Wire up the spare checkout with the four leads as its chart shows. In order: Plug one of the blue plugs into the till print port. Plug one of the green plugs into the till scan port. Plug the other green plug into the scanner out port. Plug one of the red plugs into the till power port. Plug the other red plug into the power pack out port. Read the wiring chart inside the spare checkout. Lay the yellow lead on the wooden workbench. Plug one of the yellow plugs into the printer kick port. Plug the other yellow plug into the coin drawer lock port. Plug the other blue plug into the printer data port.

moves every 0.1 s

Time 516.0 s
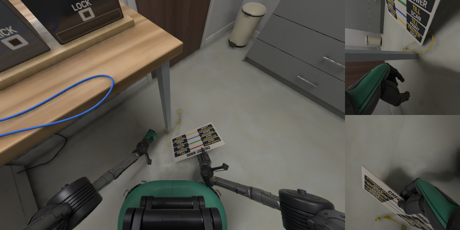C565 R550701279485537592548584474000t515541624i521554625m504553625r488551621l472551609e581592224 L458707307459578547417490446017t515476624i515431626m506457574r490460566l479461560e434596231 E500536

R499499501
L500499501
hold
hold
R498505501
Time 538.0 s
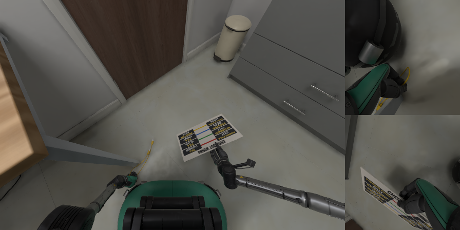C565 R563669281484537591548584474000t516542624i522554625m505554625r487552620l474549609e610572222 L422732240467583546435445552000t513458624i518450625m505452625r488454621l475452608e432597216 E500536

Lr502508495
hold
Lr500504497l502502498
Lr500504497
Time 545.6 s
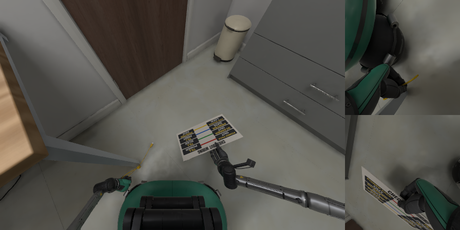C565 R563669281484537591548584474000t515542624i520554625m505554625r488552621l473549608e610572222 L419715237474584546436449557000t513458624i518450625m503455623r491469581l482468572e421589189 E500536

hold
hold
hold
hold
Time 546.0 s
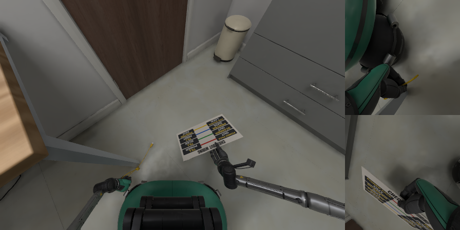C565 R563669281484537591548584474000t515542624i520554625m505554625r488552621l473549608e610572222 L419715237474584546436449557000t513458624i518450625m503455623r491469581l482468572e421589189 E500536

hold
hold
hold
hold
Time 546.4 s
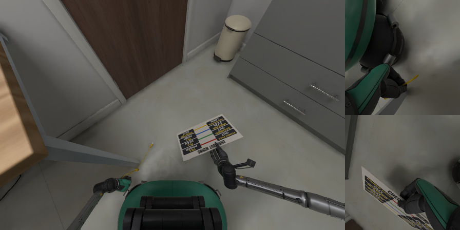C565 R563669281484537591548584474000t515542624i520554625m505554625r488552621l473549608e610572222 L419715237474585546436449557000t513458624i518450625m503455623r491469581l482468572e421589189 E500536

Rt501532483m500492497r500496498
hold
hold
hold
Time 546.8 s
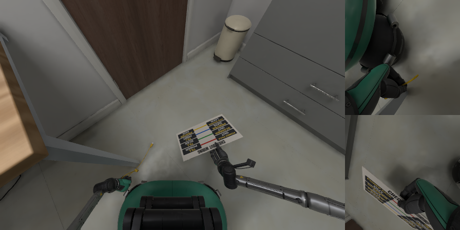C565 R563669281484537591548584474000t515542624i520554625m504553626r487551621l473549608e610572222 L419715237474585546436449557000t513458624i518450625m503455623r491469581l482468572e421589189 E500536

hold
hold
hold
hold
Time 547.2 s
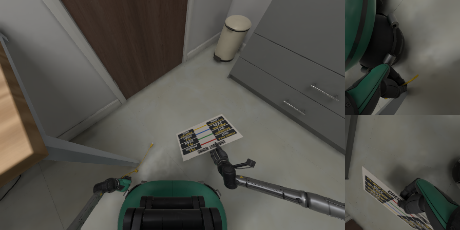C565 R563669281484537591548584474000t515542624i520554625m504553626r487551621l473549608e610572222 L419715237474584546436449557000t513458624i518450625m503455623r491469581l482468572e421589189 E500536

hold
hold
hold
hold
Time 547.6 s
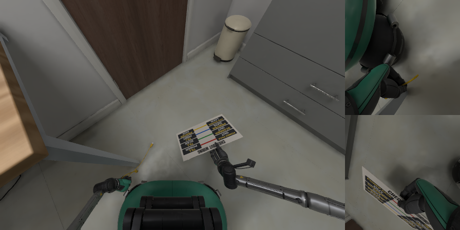C565 R563669281484537591548584474000t515542624i520554625m504553626r487551621l473549608e610572222 L419715237474584546436449557000t513458624i518450625m503455623r491469581l482468572e421589189 E500536

R500498500 L500498501
R500493501e499494499 L500494502501500500500e497494501
R500487502501500500500e498488498 L500488503e498488502
R500480503e496481497 L500482503e500482503
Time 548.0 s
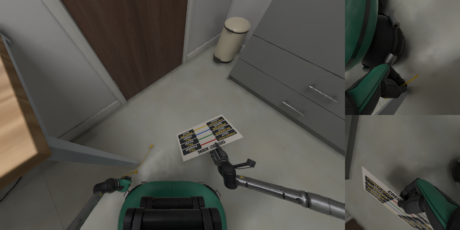C564 R563669283484537591548584474000t515542624i520554625m504553626r487551621l473549608e610572223 L419715239473584547436448556000t513458624i518450625m503455623r491469581l482468572e420590190 E500536

R500478501501500500500e496477496 L500479502e502479503
R500473501e497473496 L500474502501500500500e501475500
R499471500e497471495 L500471501e501473498
R500472500e497471495 L500472500e502473499
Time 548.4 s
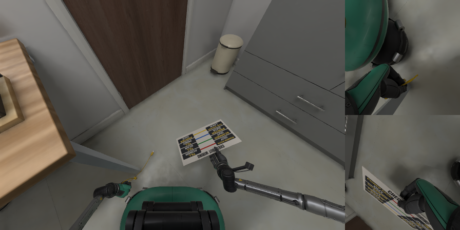C560 R563672290484536592548584475000t515542624i520554625m504553626r487551621l473549608e608576227 L419719246473583548436447556000t513458624i518450625m503455623r491469581l482468572e421594196 E500536

R500476500e495473495 L500476500e503475503
R500478500e495475496 L500478500e503476505
R500477500e495475496 L500477500e503476504
R500476499t500532484m500492496e496474496 L500476500e503475503
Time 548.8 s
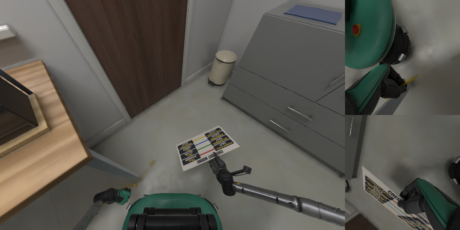C556 R563677297484536592548584475000t515542624i520554625m504553626r487551621l473549608e606579232 L419723253473584548436447556000t513458624i518450625m503455623r491469581l482468572e422598204 E500536

R500476499e496474496 L500476500e503475503
R500478499e495475496 L500478499e503476504
R500478500e495476496 L500478499e503476504
R500479500t500532483i499480490m501493497r501497499e495476496 L500478499e503476505
